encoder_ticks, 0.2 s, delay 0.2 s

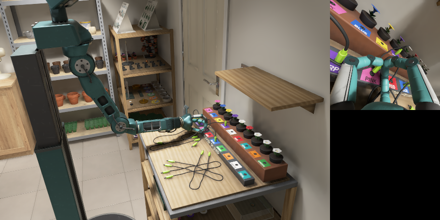R joints -3 15 68 67 -25 12, 691 41 82, 97 -21 -14, -17 -95 25, 1, tips 0 -14 138, 4 2 137, -7 4 138. Torso joints 734. Base. Camera 123 -1185 808, 23 87 -43, 96 -28 -5
2008,2217,2825,2814,1759,2182,1,0,-14,138,4,2,137,-7,4,138,734,0,0,2048

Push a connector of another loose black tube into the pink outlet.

2012,2211,2866,2701,1710,2327,0,0,-5,132,-6,-4,129,4,-3,129,734,0,0,2048
